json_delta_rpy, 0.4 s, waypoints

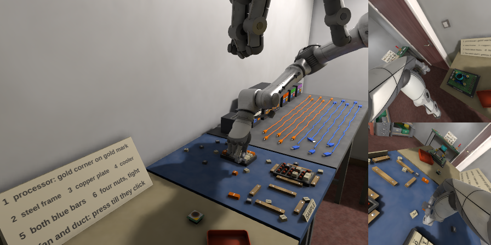R 426 -458 54, 0 -1 -100, 81 59 0, 3, tips 17 37 122, 18 65 124, 7 47 74, -11 44 65. L 673 47 521, 0 0 -100, -100 0 0, 104, tips 9 10 133, 25 -112 135, 6 -113 135, -11 -113 131. Base. Camera 874 288 542, -28 -89 -36, -95 32 -4

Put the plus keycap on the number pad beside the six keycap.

{"right": {"position": {"x": -129.7, "y": 52.0, "z": -3.5}, "rotation": {"roll": 0.4, "pitch": 0.1, "yaw": -3.5}, "grip": 0.00, "thumb": {"thumb_x": -0.1, "thumb_y": 2.8, "thumb_z": -0.7}, "index": {"index_x": 0.1, "index_y": -3.6, "index_z": -1.3}, "middle": {"middle_x": -0.1, "middle_y": 0.0, "middle_z": -0.1}, "ring": {"ring_x": 0.0, "ring_y": 0.0, "ring_z": -0.1}}, "left": {"position": {"x": -0.5, "y": 0.0, "z": 0.3}, "rotation": {"roll": 0.0, "pitch": -0.1, "yaw": 0.0}}, "base": {"forward": 0.0, "left": -0.1, "turn_left": 0.0}}
